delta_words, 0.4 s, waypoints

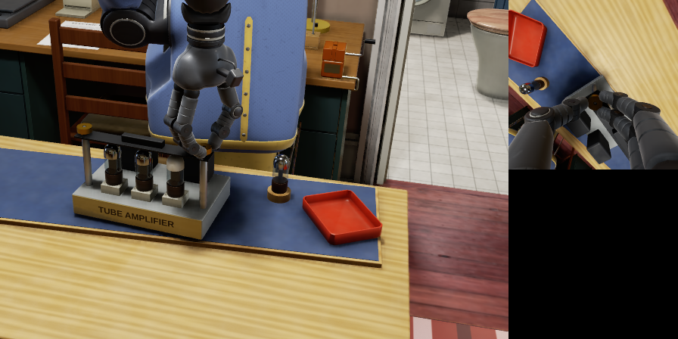R -58 534 1047, 1 100 0, -79 1 -61, 16, tips 0 -20 176, 15 19 177, -15 18 177. Camera 725, 2 49 87, 100 -5 0

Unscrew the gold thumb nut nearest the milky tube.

R left 2 up 1 away 1 ccw 42 close 1t500499500i500500500m500501500
